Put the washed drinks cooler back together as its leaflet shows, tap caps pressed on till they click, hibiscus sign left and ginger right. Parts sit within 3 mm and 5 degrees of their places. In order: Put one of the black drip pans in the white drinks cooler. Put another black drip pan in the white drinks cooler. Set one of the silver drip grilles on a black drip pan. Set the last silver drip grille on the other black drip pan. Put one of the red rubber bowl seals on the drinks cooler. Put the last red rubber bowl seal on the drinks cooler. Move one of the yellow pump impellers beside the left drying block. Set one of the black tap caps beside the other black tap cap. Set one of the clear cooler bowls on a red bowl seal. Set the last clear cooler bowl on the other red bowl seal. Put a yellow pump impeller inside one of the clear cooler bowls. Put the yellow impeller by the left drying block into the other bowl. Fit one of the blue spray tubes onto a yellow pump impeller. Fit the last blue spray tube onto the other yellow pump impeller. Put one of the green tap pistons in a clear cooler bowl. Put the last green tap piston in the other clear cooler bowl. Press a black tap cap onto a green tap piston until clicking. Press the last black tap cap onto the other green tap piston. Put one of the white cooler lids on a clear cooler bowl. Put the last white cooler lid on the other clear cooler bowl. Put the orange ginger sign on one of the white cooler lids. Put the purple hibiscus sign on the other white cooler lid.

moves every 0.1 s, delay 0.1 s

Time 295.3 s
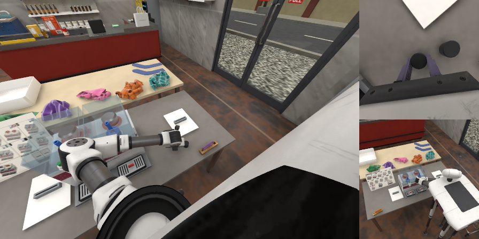C548 R493678352497594534600500509037e418592295

R498448499499497500500
R497439498499496500500e494466495
R495436497500495500500
R492435496500495500500
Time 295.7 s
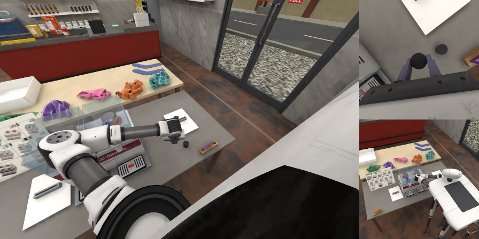C548 R491655351496594534599500514037e415580293

R490435495500494500500e495463486
R486435493500494500500e494466480
R483437491500494501500e492468476
R478441489500493501500
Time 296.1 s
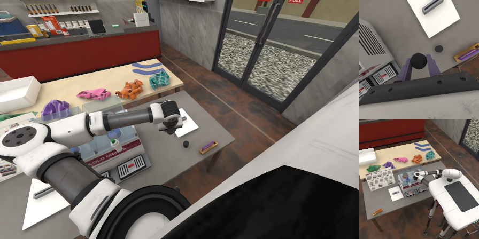C548 R486628349493594534598499522037e412565286

R475446488499493500500
R471453486499494500500
R468458484500494500500
R463465481500494500500
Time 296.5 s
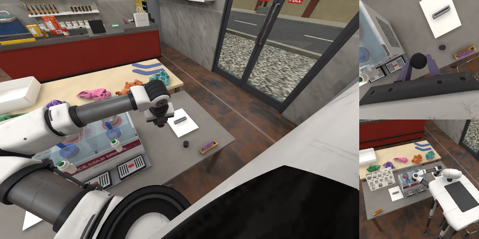C548 R474604342490594533595500531037e408553269

R457471479500494500500
R451476476499493500500
R446478473499492500500
R443481471500492500500e497514441
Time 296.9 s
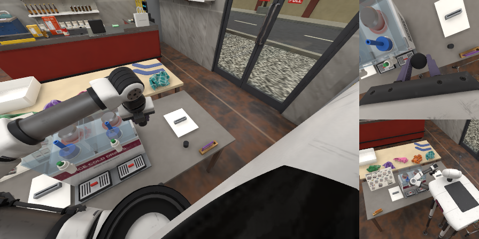C548 R457594333487594531592499539037e405553252

R441484470500493501500
R440489470500493501500
R441492470499493500500
R440495470499493500500
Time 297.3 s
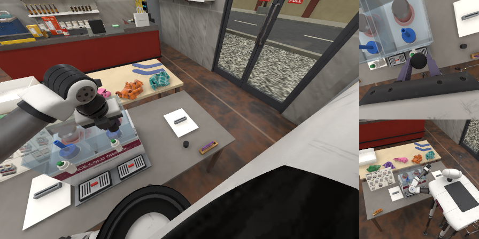C548 R433588320484594530588499548037e405559227

R440498470500493501500
R440502469500493501500
R441505470500494501500
R443509471500495501500
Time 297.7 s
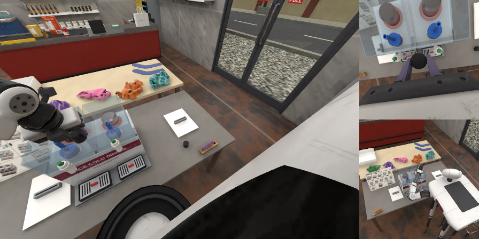C548 R408588307481594528583499556037e410567210

R447515473500495500500
R457525479500496500500
R469533485500497501500
R483535492500498501500
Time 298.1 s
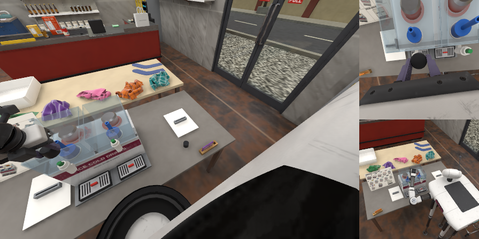C548 R388596297480594528579499561037e414575200

R493530497
R499518500
hold
R500500500500499500500
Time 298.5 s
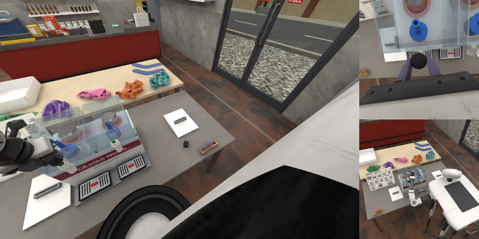C548 R385606295479594527578500562037e416582197

hold
hold
R500509500
R501517499499499500500
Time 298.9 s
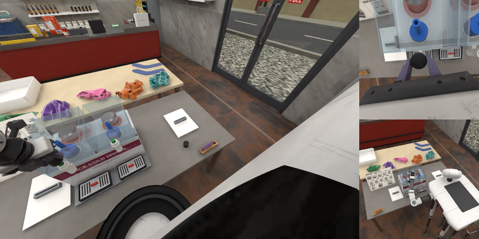C548 R385606295479594527578500563037e416582197

R501518499
R500512500
R500507500
hold
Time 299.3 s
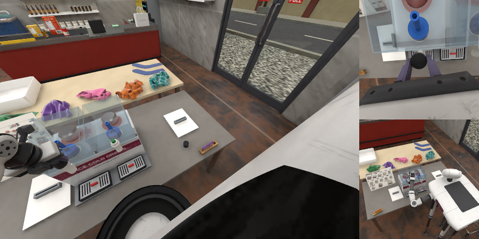C548 R385613295479594526577500564037e417584196

hold
hold
R500502500
R500506500
R500508500
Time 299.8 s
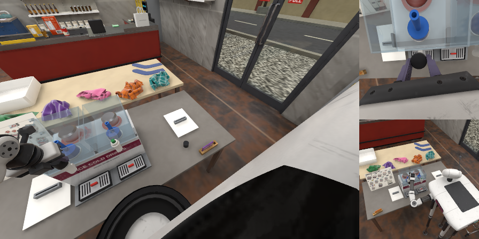C548 R385614295478594526577500564037e417585196

R500507500
R500505500e501508499
Re500504500
hold
